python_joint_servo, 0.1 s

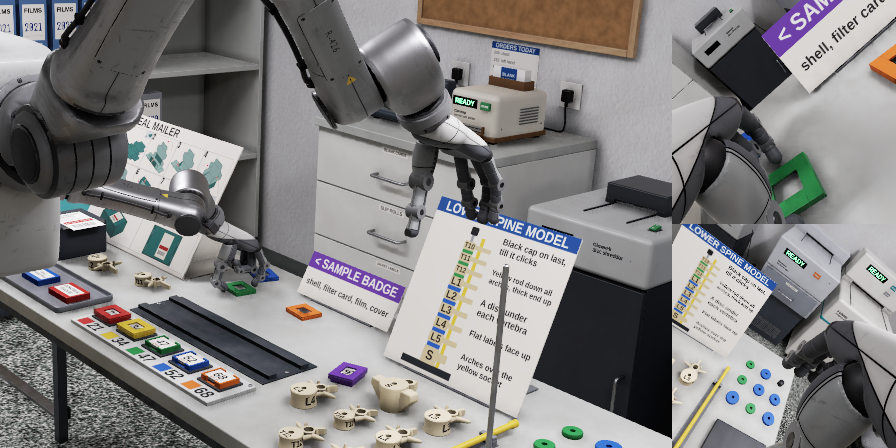R joints 5 139 -23 138 71 -19 68, 487 -426 401, 0 0 -100, 100 0 0, 104, tips 9 -10 133, 25 112 135, 7 113 135, -11 113 131. L joints 38 45 -52 71 41 -40 33, 749 371 9, 0 0 -100, -99 10 0, 34, tips 14 -16 125, 16 -85 126, 7 -47 80, -11 -43 71. Torso joints 812. Base. Camera -470 -1332 782, 62 73 -29, 77 -64 5
right.servo_j([0.083, 2.427, -0.398, 2.406, 1.238, -0.334, 1.186])
right.gripper.move(0.104)
right.move_thumb(0.009, -0.010, 0.133)
right.move_index(0.025, 0.112, 0.135)
right.move_middle(0.007, 0.113, 0.135)
right.move_ring(-0.011, 0.113, 0.131)
left.servo_j([0.668, 0.789, -0.909, 1.242, 0.715, -0.699, 0.582])
left.gripper.move(0.034)
left.move_thumb(0.014, -0.016, 0.125)
left.move_index(0.016, -0.085, 0.126)
left.move_middle(0.007, -0.047, 0.080)
left.move_ring(-0.011, -0.043, 0.071)
torso.move(0.812)
base.move(0.000, 0.000, 0.000)

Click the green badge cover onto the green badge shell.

left.gripper.move(0.027)
left.move_thumb(0.015, -0.021, 0.122)
left.move_index(0.017, -0.080, 0.123)
left.move_ring(-0.011, -0.043, 0.072)
